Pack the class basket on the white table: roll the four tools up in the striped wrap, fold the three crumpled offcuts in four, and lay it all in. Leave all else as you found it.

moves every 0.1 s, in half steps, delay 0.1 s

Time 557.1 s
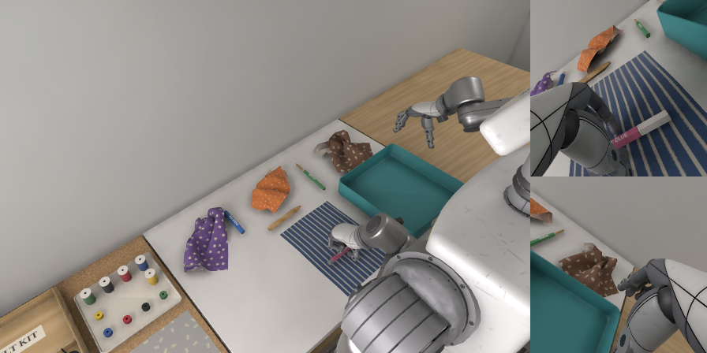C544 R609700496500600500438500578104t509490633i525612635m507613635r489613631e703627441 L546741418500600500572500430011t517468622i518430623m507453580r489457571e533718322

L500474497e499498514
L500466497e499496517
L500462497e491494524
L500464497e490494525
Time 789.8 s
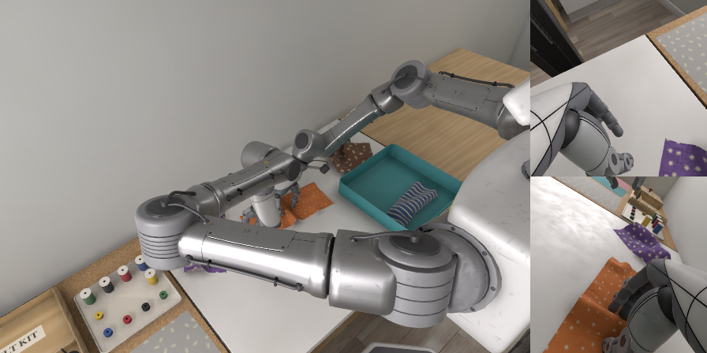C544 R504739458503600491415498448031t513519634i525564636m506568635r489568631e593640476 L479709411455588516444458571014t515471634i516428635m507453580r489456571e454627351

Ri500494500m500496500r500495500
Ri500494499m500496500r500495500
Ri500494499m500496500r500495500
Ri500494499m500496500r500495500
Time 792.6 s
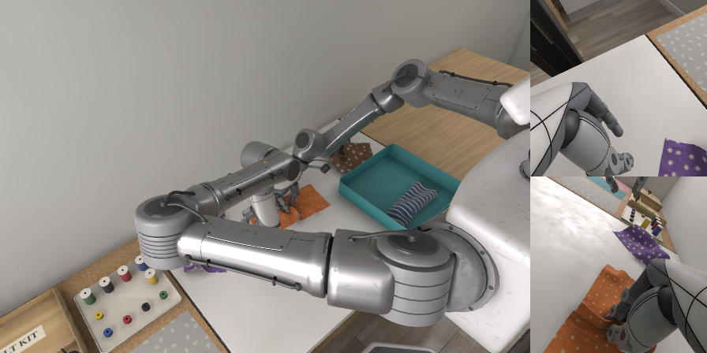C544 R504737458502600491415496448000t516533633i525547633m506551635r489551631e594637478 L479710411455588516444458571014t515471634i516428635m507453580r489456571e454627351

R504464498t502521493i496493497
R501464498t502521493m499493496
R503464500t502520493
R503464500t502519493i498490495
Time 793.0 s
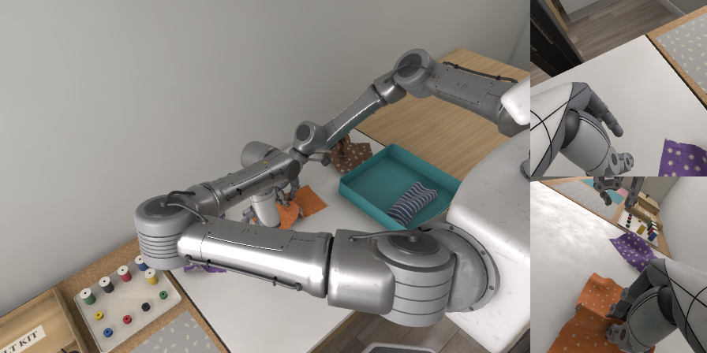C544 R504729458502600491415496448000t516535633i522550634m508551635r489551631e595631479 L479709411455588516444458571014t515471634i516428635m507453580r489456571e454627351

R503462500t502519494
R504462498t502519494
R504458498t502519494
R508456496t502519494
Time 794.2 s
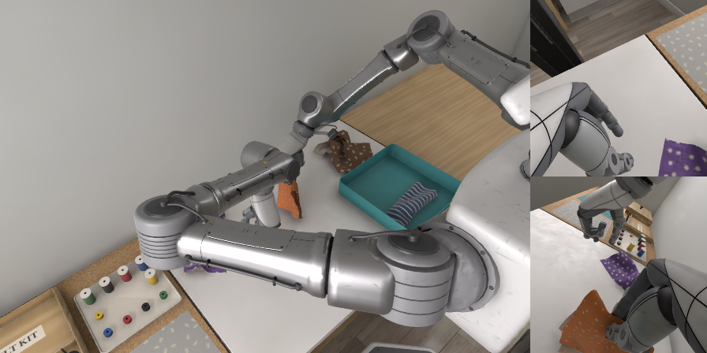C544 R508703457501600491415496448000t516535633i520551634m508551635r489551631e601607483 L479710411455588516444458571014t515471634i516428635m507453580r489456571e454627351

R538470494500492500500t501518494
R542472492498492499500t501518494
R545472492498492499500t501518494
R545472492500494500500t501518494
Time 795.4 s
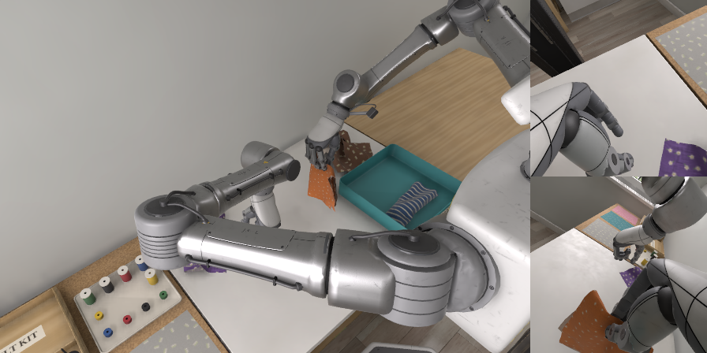C544 R536689455502600491422496438000t516535633i520551634m508551635r489551631e625594486 L479709411455588516444458571014t515471634i516428635m507453580r489456571e454627351

R547494502t501518494
R546494503t501518494
R542494502t501518494
R534494502t501518494
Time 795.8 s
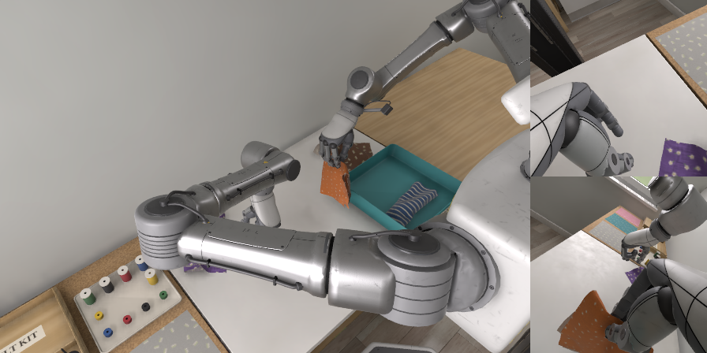C544 R545688456502600490422496438000t516535633i520551634m508551635r489551631e634593487 L479709411455588516444458571014t515471634i516428635m507453580r489456571e454627351

R523496500t501518494
R513496500t501518494
Rt501518494
R501498498501500498500t501518494
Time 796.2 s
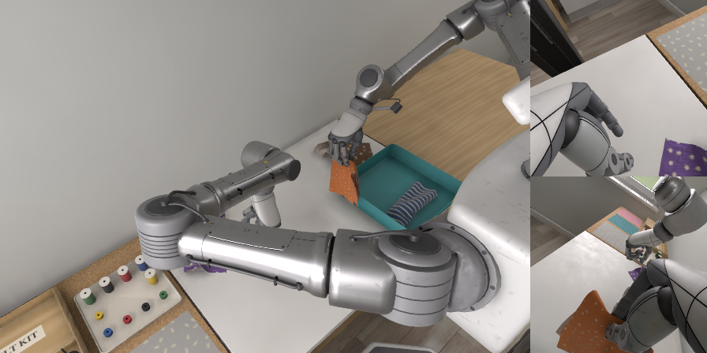C544 R548688456502600490422496438000t516535633i520551634m508551635r489551631e637592486 L479709411455588516444458571014t515471634i516428635m507453580r489456571e454627351

Rt501518494
R500498497t501518494
Rt501518494
Rt501518494
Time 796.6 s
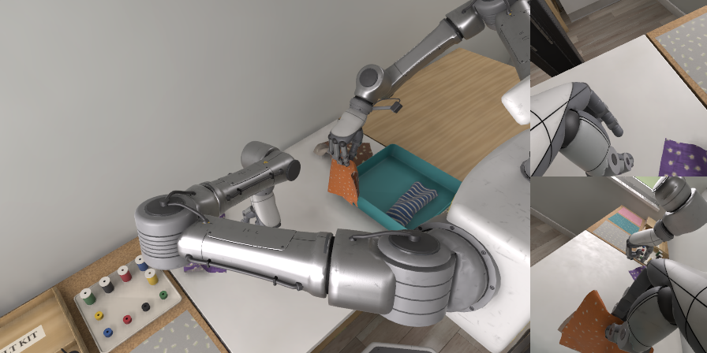C544 R548688456503600491422497438000t516535633i520551634m508551635r489551631e636592486 L479709411455588516444458571014t515471634i516428635m507453580r489456571e454627351

Rt501518494
Rt501518494
Rt501518494
Rt501518494
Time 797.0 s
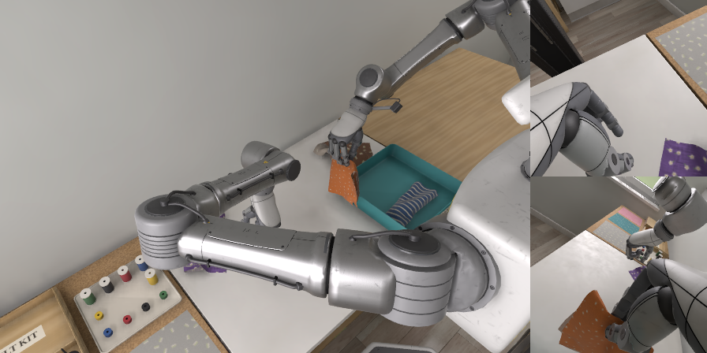C544 R548688456503600491422497438000t516535633i520551634m508551635r489551631e636592486 L479709411455588516444458571014t515471634i516428635m507453580r489456571e454627351

Rt501518494
Rt501518494
R500502497t501518494
R497508495t501518494
R495514491t501518494
R492520488t501518494
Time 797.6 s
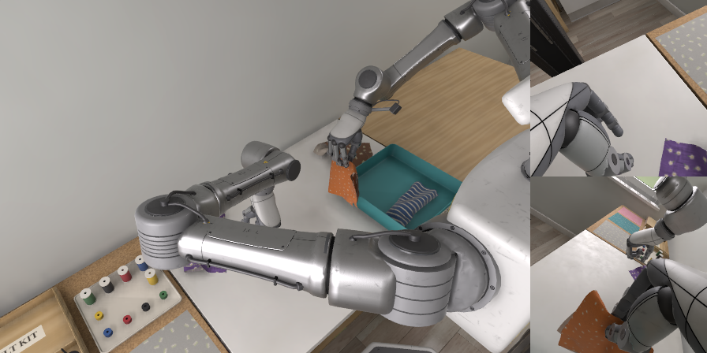C544 R547689456503600491422497438000t516535633i520551634m508551635r489551631e635593487 L479709411455588516444458571014t515471634i516428635m507453580r489456571e454627351

R490524487t501518494
R490528487t501518494
R492528488500500503500t501518494
R499528492t501518494
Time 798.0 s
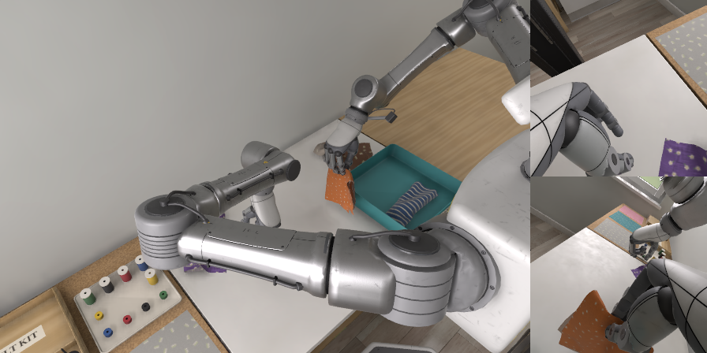C544 R545695453503600491422496438000t516535633i520551634m508551635r489551631e631597487 L479709411455588516444458571014t515471634i516428635m507453580r489456571e454627351

R507528498498502503500t501518494
R513530503498500503500t501518494
R517528508496500505500t501518494
R521524512496500505500t501518494
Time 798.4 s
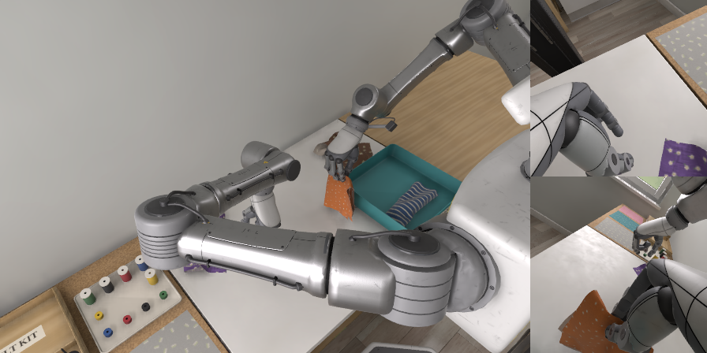C544 R547702454500599489422493438000t516535633i520551634m508551635r489551631e634604489 L479709411455588516444458571014t515471634i516428635m507453580r489456571e454627351

R528520517496500505500t501518494
R531516519498500506500t501518494
R531514522498500506500t501518494
R533514523496500505500t501518494
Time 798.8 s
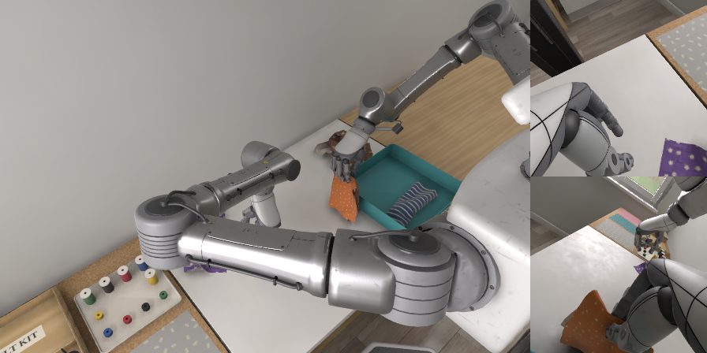C544 R552706458497599486422489438000t516535633i520551634m508551635r489551631e642610489 L479709411455588516444458571014t515471634i516428635m507453580r489456571e454627351

R533514523496500505500t501518494
R534516522495500506500t501518494
R531516522495500506500t501518494
R531516522496500505500t501518494
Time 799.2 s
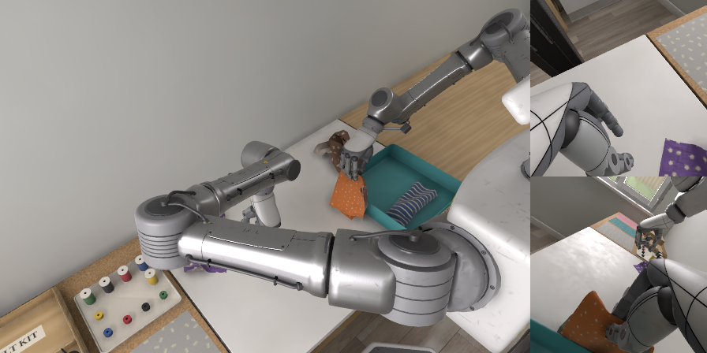C544 R559709463492598483423483439000t516535633i520551634m508551635r489551631e651616489 L479709411455588516444458571014t515471634i516428635m507453580r489456571e454627351

R531518522496500505500t501518494
R529520521496500505500t501518494
R529520521496500505500t501518494
R529520521496500505500t501518494
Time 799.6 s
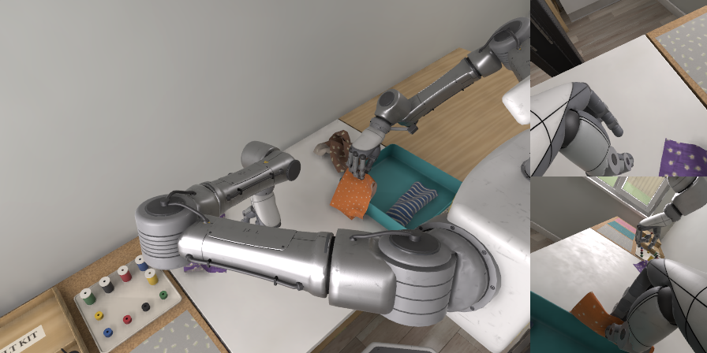C544 R566714469488597480424478439000t516535633i520551634m508551635r489551631e658621487 L479709411455588516444458571014t515471634i516428635m507453580r489456571e454627351

R529522521496500505500t501518494
R529520521496500505500t501518494
R529520521496500505500t501518494
R528522520496500505500t501518494
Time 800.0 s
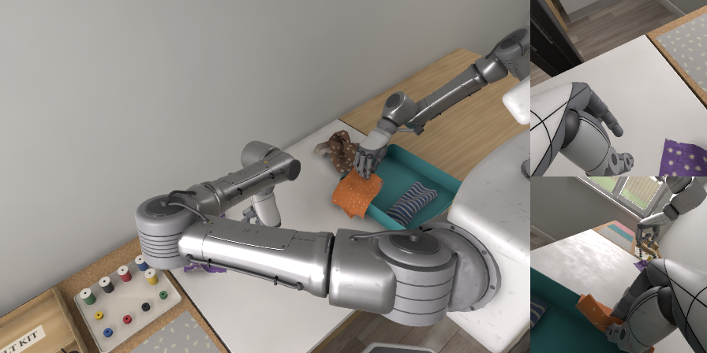C544 R571718473485596477424474440000t516535633i520551634m508551635r489551631e663626486 L479709411455588516444458571014t515471634i516428635m507453580r489456571e454627351

R526522516496500505500t501518494
R523520516496500505500t501518494
R523520516498500506500t501518494
R522522515496500505500t501518494
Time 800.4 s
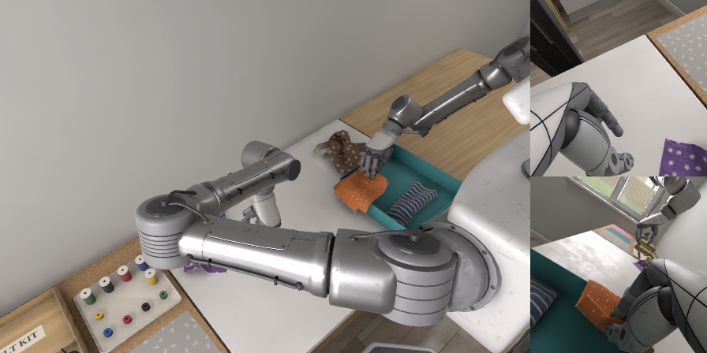C544 R577724478481595474426469441000t516535633i520551634m508551635r489551631e666631485 L479709411455588516444458571014t515471634i516428635m507453580r489456571e454627351

R522522515496500505500t501518494
R522520515496500505500t501518494
R522522515496502505500t501518494
R522520515496500505500t501518494
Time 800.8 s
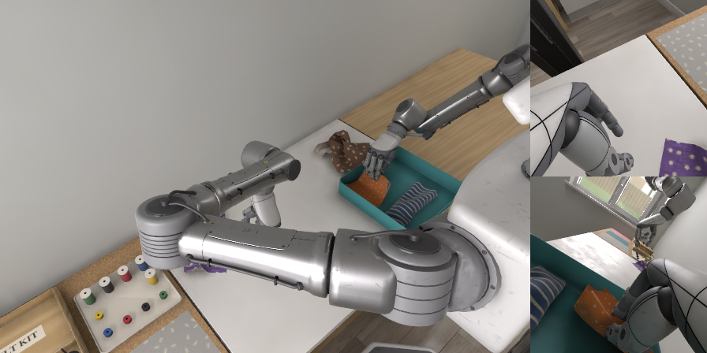C544 R581728481478593471426465442000t516535633i520551634m508551635r489551631e667636483 L479709412455588516444458571014t515471634i516428635m507453580r489456571e454627351

R522520515498500503500t501518494
R520518513499500504500t501518494
R518516512t501518494
R517514511499500502500t501518494
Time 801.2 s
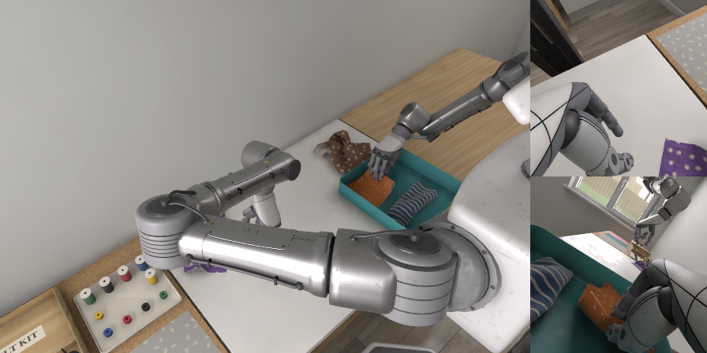C544 R586733485475592469428461443000t516535633i520551634m508551635r489551631e668640482 L479709412455588516444458571014t515471634i516428635m507453580r489456571e454627351

R517514511499500502500t501518494
R517514511499500502500t501518494
R517514511499500502500t501518494
R514512508t501518494
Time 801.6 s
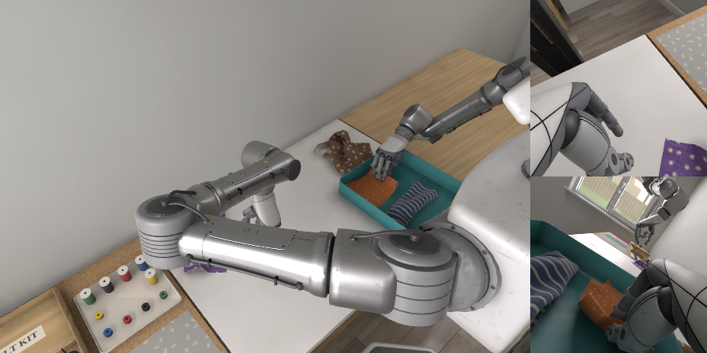C544 R589736487474591468428460443000t516535633i520551634m508551635r489551631e668643482 L479709412455588516444458571014t515471634i516428635m507453580r489456571e454627351

R509506505t501519494
R504502501500500500500t502519494
Rt502519493
Rt502519493
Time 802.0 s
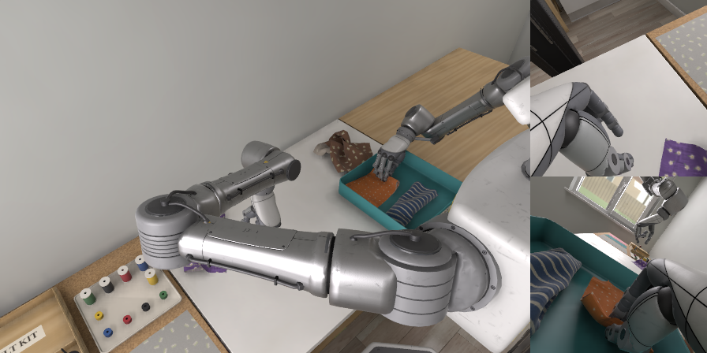C544 R590737488474591468428459443000t516534633i520550634m508551635r489551631e668644481 L479709411455588516444458571014t515471634i516428635m507453580r489456571e454627351

Rt502519493
Rt502519493
Rt502519494
Rt502519494
Rt502519494
Rt502519494
Rt502519494
Rt502519494
Rt502519494
Rt502519494
Rt502519494
Rt502519493
Rt502519493
Rt502519494
Rt502519494
Rt502519494
Rt502519494
Rt502519494
Rt502519494
Rt502519494
Rt502519494
Rt502519493
Rt502519493
Rt502519494
Rt502519494
Rt502519494
Rt502519494
Rt502519494
Rt502519494
Rt502519494
Rt502519494
Rt502519493
Rt502519493
Rt502519494
Rt501518494i501490496m498495497r500501500
Rt501511497i503497499m499503499r500508501
Rt500501500i504512501m500510499r500518502
Rt499495501i503520502m500522502r500519500
Rt499493501i502521501m500519500
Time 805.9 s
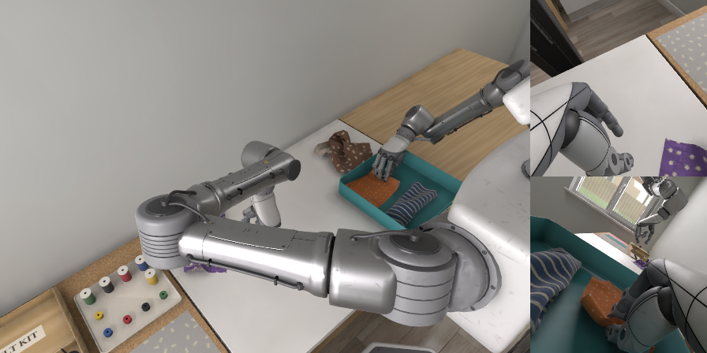C544 R590737488474591468428459443009t516535633i524559635m507561635r489567633e668644481 L479709412455588516444458571014t515471634i516428635m507453580r489456571e454627351

Ri501514500m499511500
Rt499495501i500505500
Rt499495501
Rt499495501
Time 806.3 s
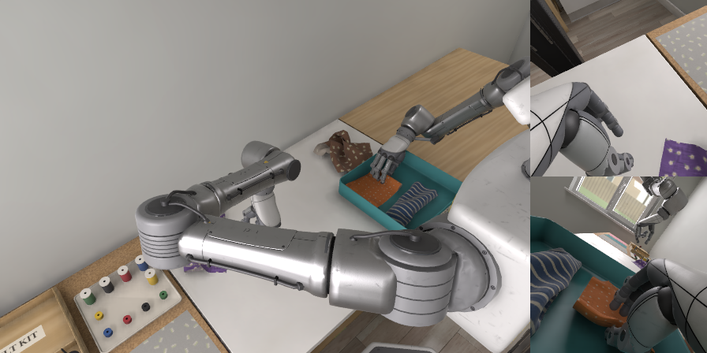C544 R590737488474591468428459443024t516532634i525572636m506572635r489572632e668644481 L479709411455588516444458571014t515471634i516428635m507453580r489456571e454627351

R501498498t499495501
R503498500t499494501
R504496501
R504496501t499494501
R504496501
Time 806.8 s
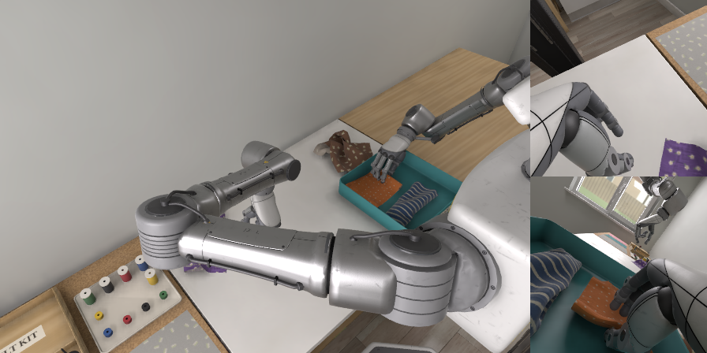C544 R591736488474591468428459443027t515529634i525572636m506572635r489572632e668643481 L479709411455588516444458571014t515471634i516428635m507453580r489456571e454627351

R503496500
R503496500
R503496500
R504496501t500498500
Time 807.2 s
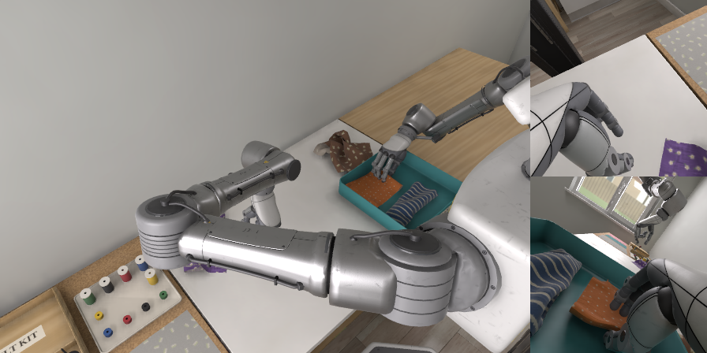C544 R591736489474591468428459443029t515527635i525572636m506572635r489572632e668643481 L479709412455588516444458571014t515471634i516428635m507453580r489456571e454627351

R506496502t500499500
R509496505501500498500t500502500
R511494506502500497500t501503500
R514492508504500495500
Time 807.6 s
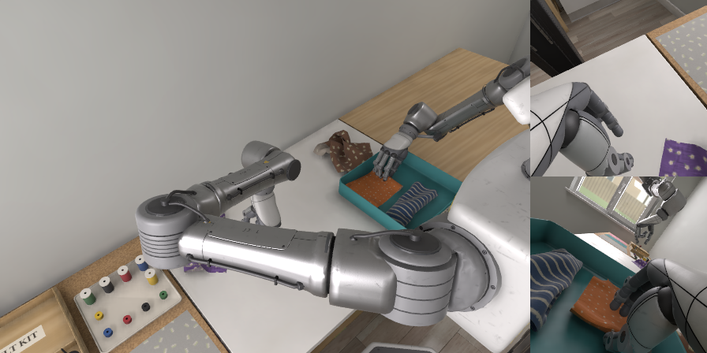C544 R593735490475591469428460443029t515528635i525572636m506572635r489572632e669642481 L479709412455588516444458571014t515471634i516428635m507453580r489456571e454627351

R514488508504500495500
R509478505506500492500
R506468502509500489500t500501500
R503458500510500487500
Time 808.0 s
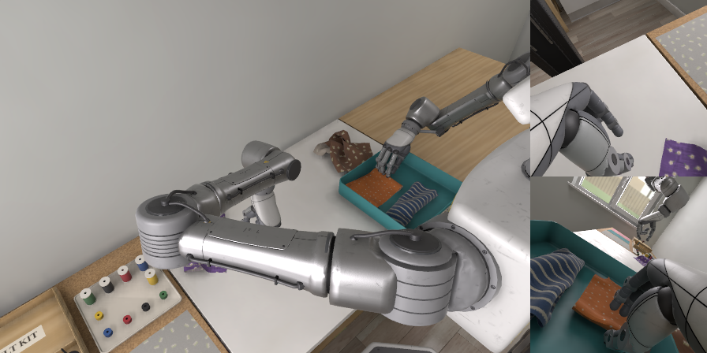C544 R596731492481595474425469441027t515529635i525572636m506572635r489572632e671636482 L479709412455588516444458571014t515471634i516428635m507453580r489456571e454627351

R495452496510500487500
R485448496509500489500
R477446494509500489500
R467446490507500491500
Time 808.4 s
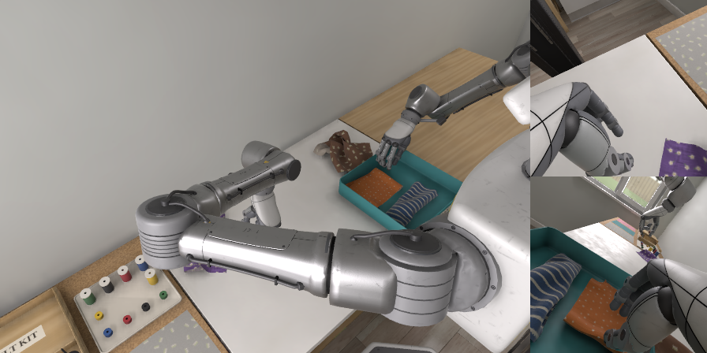C544 R593722492488597480423478440027t515530635i525572636m506572635r489572632e672626483 L479709411455588516444458571014t515471634i516428635m507453580r489456571e454627351

R463446489506500492500
R463450489505500494500
R472460490505500494500
R482474494
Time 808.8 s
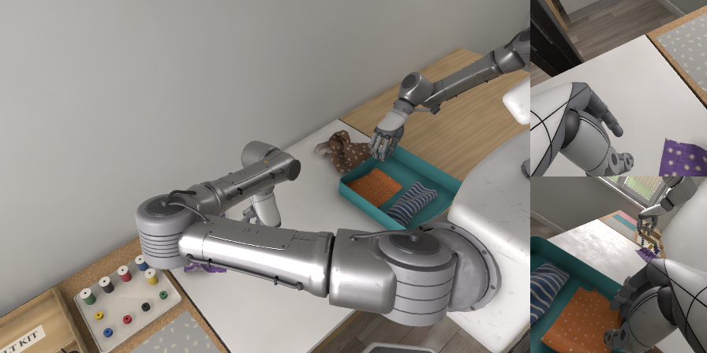C544 R586712491494599484422485439027t515530635i525572636m506572635r489572632e670618484 L479709411455588516444458571014t515471634i516428635m507453580r489456571e454627351

R491484495
hold
hold
hold
R495498496t500498499i500502499m500502500r500502500 L500498497500496500500t500503500i500497500
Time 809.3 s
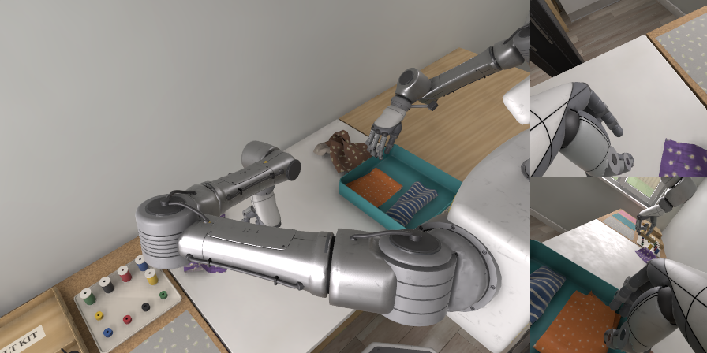C544 R585710491494599484422485439027t515530635i525572636m506572635r489572632e669617484 L479709412455588516444458571014t515471634i516428635m507453580r489456571e454627351

R489498494t499494499i500505499m500505500r500506500 L501498496500492500500t499506500i500493500
R478498493t499493500i500506500m500506501r500507500 L499500494501484498500t499506500
R467496490t499495500m500505500e468502511 L499500492501474496500e500506497
R457496489499498502500e462504513 L497500490501468496500
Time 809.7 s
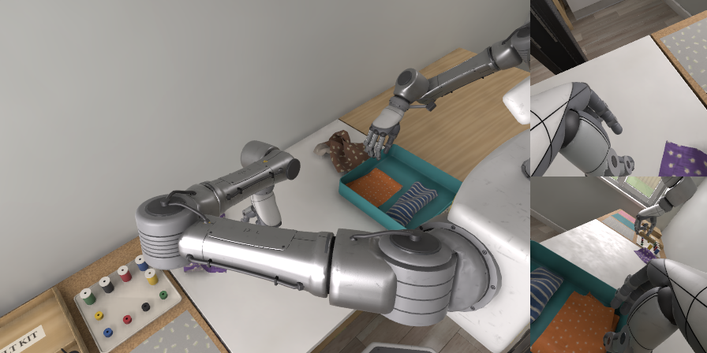C544 R581710490494599484422485439038t514523634i525578636m506578635r489579632e666618485 L479709411454588511435459564023t514476634i517422635m507453581r489456571e454627350

R453494488498498503500 L499500489501466496500
R453496486 L500498490504464495500
R454496487499500502500 L500498490504462495500
R454496487 L500498490502462494500
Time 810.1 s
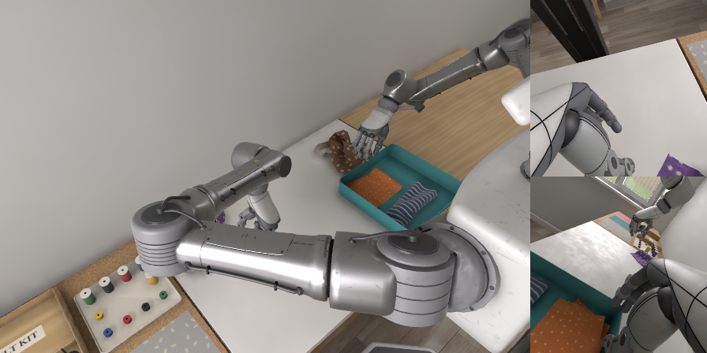C544 R572710488493598482423483438040t514523634i525578636m506579635r489580632e659619487 L479710409455589502421460547024t514477634i517421635m507453581r489456571e453628346

R453496488499500504500 L500500490502464494500
R452496490 L497500490501464496500e497498488
R452496487498498503500 L497498490501462496500
R452494487 L499498492504462495500
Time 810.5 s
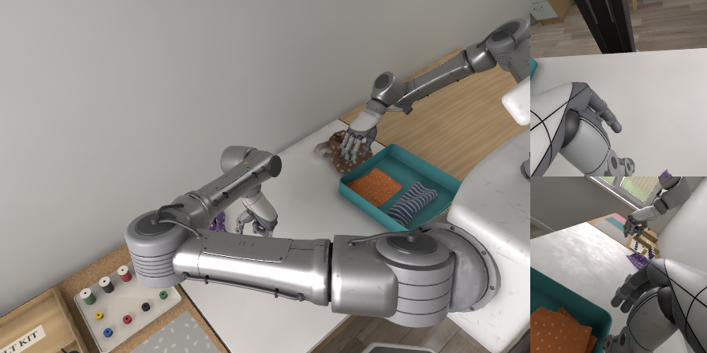C544 R561709485491598481424481438040t514523634i525578636m506579635r489580632e652621489 L479710407460591489409463520024t514477634i517421635m507453581r489456571e452628342

R454496487499500502500 L500500490504464495500
R454496487499500502500 L499500489501464496500
R456496488499500504500 L499498489501464496500
R455496490 L497498490504464495500
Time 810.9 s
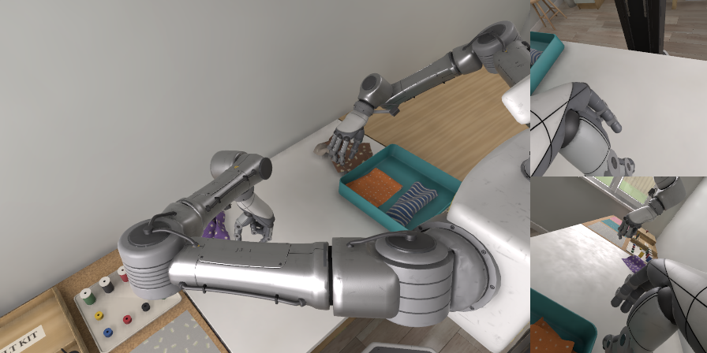C544 R552709483490597480424480438040t514523634i525578636m506579635r489580632e644623489 L479710405466592481406465497024t514477634i517421635m507453581r489456571e451628336

R453498488499498502500 L500498490504464495500
R453496488499498502500 L499500489502462494500
R453496488498500503500 L497500490502462494500
R453496488499500504500 L497500490501464496500
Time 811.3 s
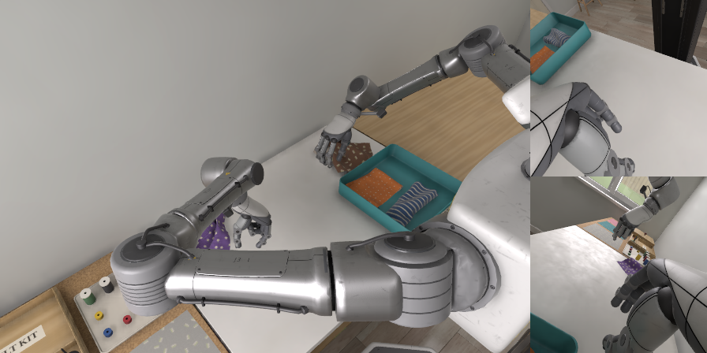C544 R540708481489597478425477438040t514523634i525578636m506579635r489580632e636626489 L478710403477594474410469468024t514477634i517421635m507453581r489456571e450629329

R454496487 L499498489501464496500
R456496488499500502500 L499498489504464495500e498496470
R456496488498500503500 L499498489504464495500e498492470
R456498488 L499500489504462495500
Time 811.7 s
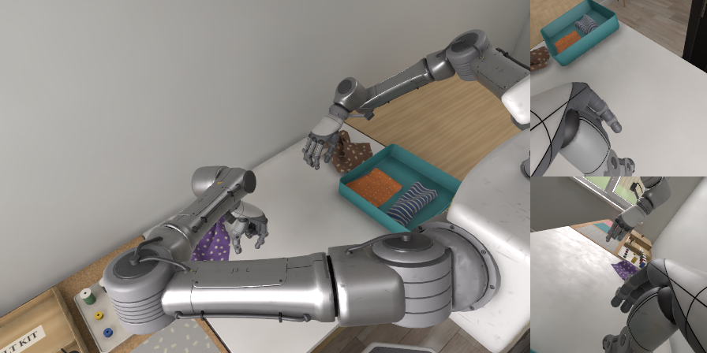C544 R530708479487596477426475438040t514523634i525578636m506579635r489580632e628628489 L478710401488595471421473445024t514477634i517421635m507453581r489456571e449627322

R460498489499500502500 L500502490505464497500
R463500489498500503500 L500502490508464499500
R467504490498500503500 L500504490513464500500
R472506488498500503500 L500504490514466501500
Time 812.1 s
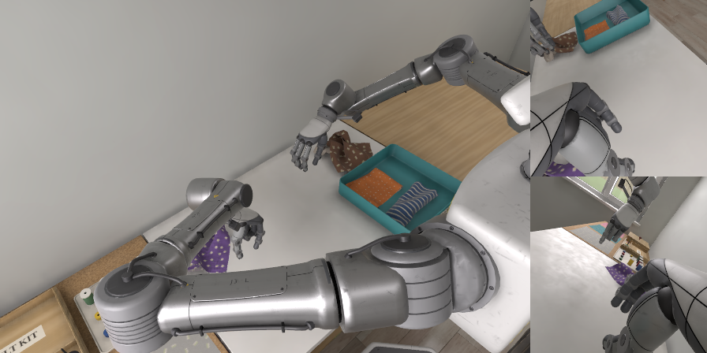C544 R522709477486596475426473438040t514523634i525578636m506579635r489580632e621631487 L478711399497597474439478424024t514477634i517421635m507453581r489456571e449627313

R472504488498500503500 L499504492514466501500
R473506489498500503500 L499504492514466501500
R473506489496500502500 L502506491514466501500
R472506490 L502506491514466501500
